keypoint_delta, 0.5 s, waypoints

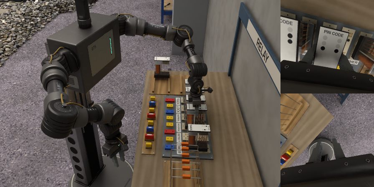R -121 989 828, 11 99 -10, -63 0 -78, 30. L 309 1106 1304, 11 99 -1, -9 0 -100, 56. Base. Camera 1255, -2 60 80, 100 3 0

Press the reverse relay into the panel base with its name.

R499500500 L501495501496500483499500515 B500500500
